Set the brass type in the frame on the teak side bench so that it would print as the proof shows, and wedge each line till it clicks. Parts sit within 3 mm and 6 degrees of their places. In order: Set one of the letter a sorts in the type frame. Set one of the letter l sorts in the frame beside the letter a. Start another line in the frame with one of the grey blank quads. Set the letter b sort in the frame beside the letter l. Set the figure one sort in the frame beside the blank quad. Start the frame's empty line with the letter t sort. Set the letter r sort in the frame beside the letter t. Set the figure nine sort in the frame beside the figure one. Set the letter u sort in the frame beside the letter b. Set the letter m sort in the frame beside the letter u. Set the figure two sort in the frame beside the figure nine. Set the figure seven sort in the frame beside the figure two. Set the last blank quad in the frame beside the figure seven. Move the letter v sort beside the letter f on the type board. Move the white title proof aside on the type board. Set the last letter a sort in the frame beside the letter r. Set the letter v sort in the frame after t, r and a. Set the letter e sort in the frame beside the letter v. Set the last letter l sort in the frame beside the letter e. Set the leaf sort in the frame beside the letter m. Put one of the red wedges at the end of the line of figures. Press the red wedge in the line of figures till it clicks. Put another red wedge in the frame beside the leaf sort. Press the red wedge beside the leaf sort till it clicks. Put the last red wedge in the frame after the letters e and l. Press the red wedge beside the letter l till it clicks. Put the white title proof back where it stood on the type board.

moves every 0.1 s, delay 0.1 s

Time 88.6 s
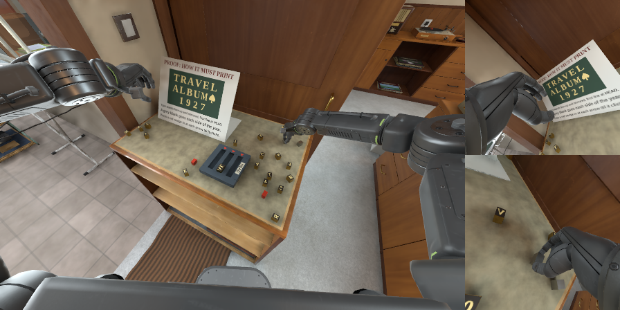C550 R563628378500600500500500600008t513525604i513554605m505536557r492534551l483533546e598554294 L442560355503588547495547412031t513482604i518439605m503439605r490438602l477436592e380538265

R485469491500493500500
R469470482500485500500m500500498r500500498l500500498
R454474473499480501500
R444479469499478501500
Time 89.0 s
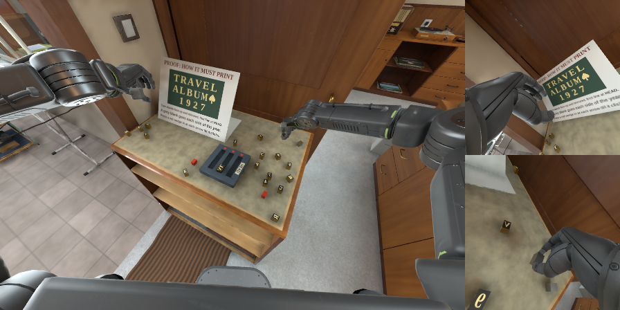C550 R555619374500600500488500599008t513525604i513554605m505537554r492534549l482533544e599548292 L442560355503588547495547412031t513482604i518439605m503439605r490438602l477436592e380538265

R439484467500477501500m500501498r499501499l500501499e492489504
R436488466500477501500e488491507
R434491467500477501500e483492510
R433493467499477501500e480495512
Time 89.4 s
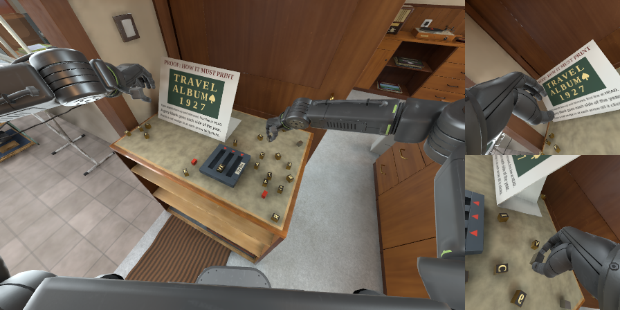C550 R535614364499600500464499593009t513525604i513554605m505537553r491535548l482534543e597545294 L442560355503588547495547412031t513482604i518439605m503439605r490438602l477436592e380538266

R433495467500477500500r500501499l500501499e474496515
R433496468500477500500e472496515
R433498468500477500500e469499516
R433500469500477500500e465502517
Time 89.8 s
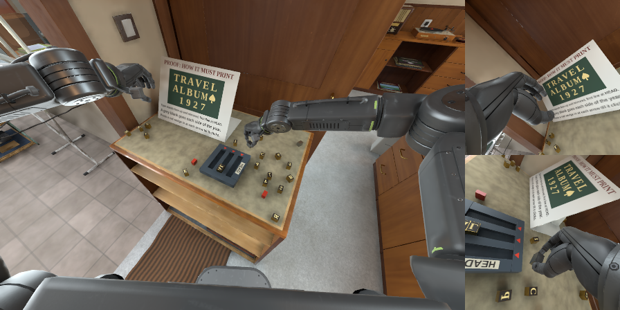C550 R514613354500600500441500581009t513525604i513554605m505537553r491535547l482535542e588543298 L442560355503588547495547412031t513482604i518439605m503439605r490438602l477436592e380538266

R434504470500477500500e461504517
R436506471500477500500e460507516
R442509474500479501500e461509514
R449510478500480501500e465509511
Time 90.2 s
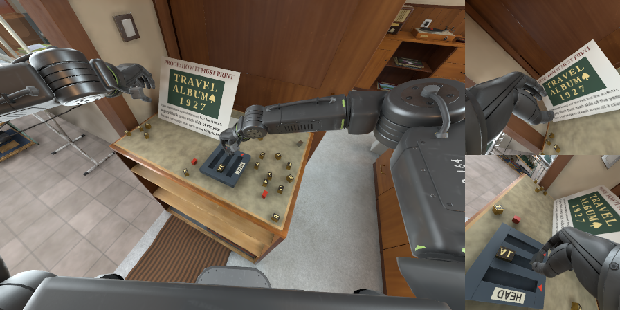C550 R493615345500600500423500564009t513525604i513554605m505537553r491535547l482535542e576545304 L442560355503588547495547412031t513482604i518439605m503439605r490438602l477436592e381538265

R461513482500482501500e471514509
R471514487501484501500e479514506
R483510492
R492506495
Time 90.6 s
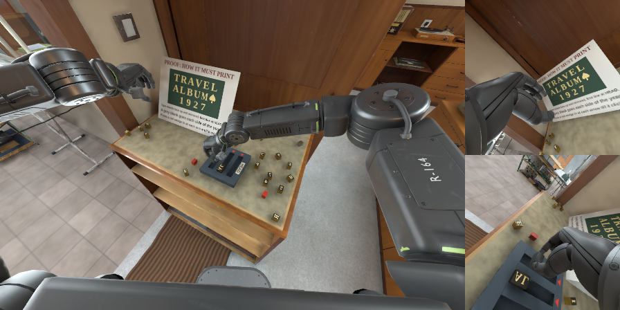C550 R481619341500600500413500549009t513525604i513554605m505537553r491535547l482535542e568548306 L442560355503588547495547412031t513482604i518439605m503439605r490438602l477436592e381537266

R498501497500498500500
R501500498
hold
hold
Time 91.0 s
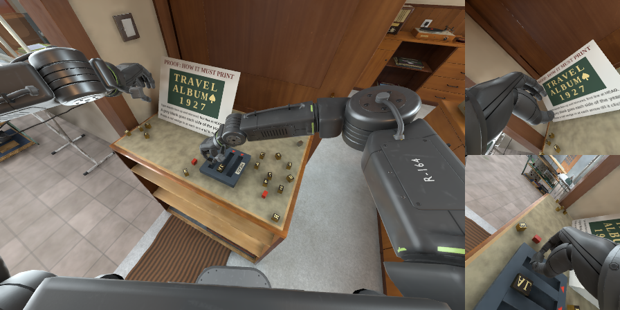C550 R481619340500600500412500547009t513525604i513554605m505537553r491535547l482535542e567549306 L442560355503588547495547412031t513482604i518439605m503439605r490438602l477436592e381537266

hold
R501507499497501495500
R500513499494501490500
R500515498
R499511498497500494500
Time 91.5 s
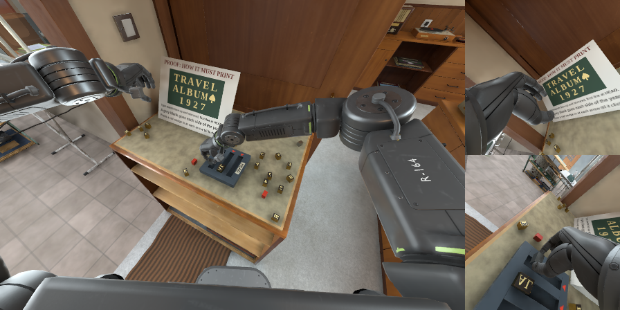C550 R481622340506600496412507547009t513525604i513554605m505537553r491535547l482535542e564550307 L442560355503588547495547412031t513482604i518439605m503439605r490438602l477436592e381537266

R500506499500500499500
R500503499502500503500
R502503499504500506500
R503504498505500508500
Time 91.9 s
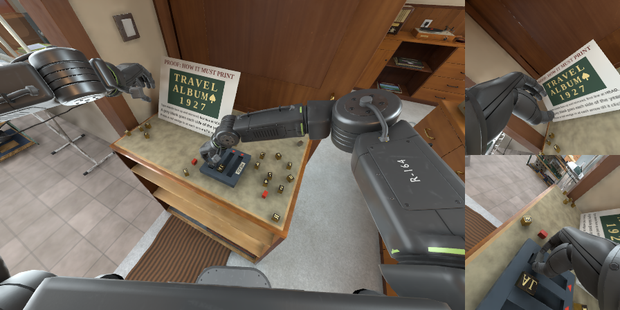C550 R481625340507600496412508547009t513525604i513554605m505537553r491535547l482535542e564551307 L442560355503588547495547412031t513482604i518439605m503439605r490438602l477436592e381537266

R502504495504500507500
R501504494
hold
R500501496
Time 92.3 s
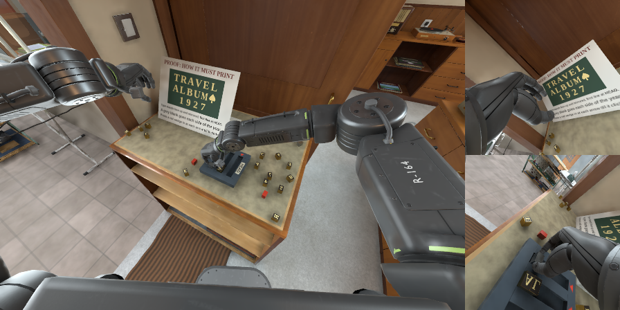C550 R481626340500600500412500548009t513525604i513554605m505537553r491535547l482535542e566552307 L442560355503588547495547412031t513482604i518439605m503439605r490438602l477436592e381537265

hold
hold
hold
hold
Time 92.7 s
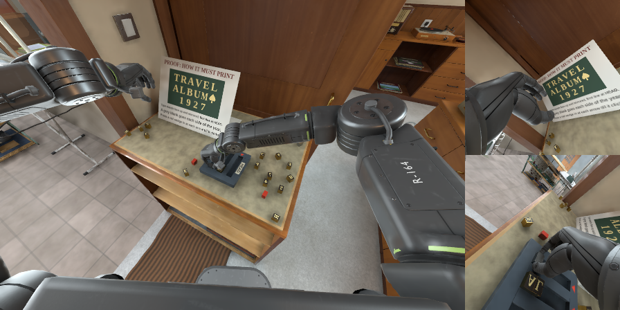C550 R480626339500600500412500548009t513525604i513554605m505537553r491535547l482535542e566552307 L442560355503588547495547412031t513482604i518439605m503439605r490438602l477436592e381537265

hold
R501499498
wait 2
Rt501507498i501493498
Rt501500500i500499500
Rt500499500i500501500
